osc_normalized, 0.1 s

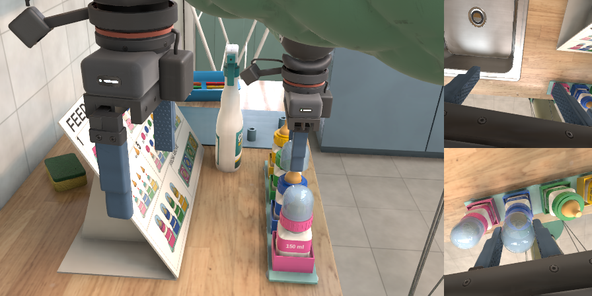R 496 205 1063, 0 1 -100, 14 -99 -1, 44. L 633 527 1207, 0 0 -100, 0 -100 0, 110. Base. Camera 492 874 1430, 17 -86 -48, -98 -20 2

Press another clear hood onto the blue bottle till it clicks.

[0.004, 0.001, -0.043, 0.000, 0.000, 0.000, 0.33, 0.000, 0.000, 0.000, 0.000, 0.000, 0.000, -1.00, 0.000, 0.000, 0.000]
